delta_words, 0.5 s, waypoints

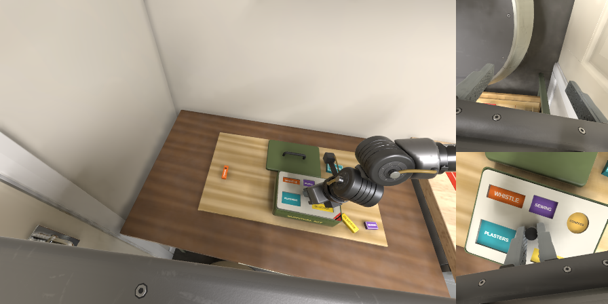R 264 607 267, -11 93 34, 95 -1 32, 17. L -270 1094 -18, 1 100 9, -94 -2 33, 110. Camera 1519, 0 82 57, 100 0 0

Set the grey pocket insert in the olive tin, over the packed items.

R down 29 close 7 L right 0
